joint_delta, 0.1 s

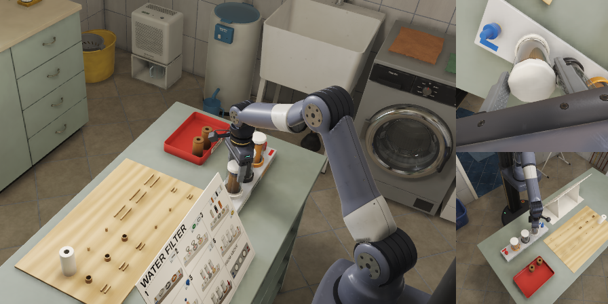R joints 28 52 67 0 61 -76, 545 -258 132, 0 0 -100, 74 -67 0, 64. Torso joints 592. Base. Camera 155 884 1198, 27 -72 -64, -90 -43 10

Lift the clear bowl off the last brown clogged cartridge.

R499500499499502766500
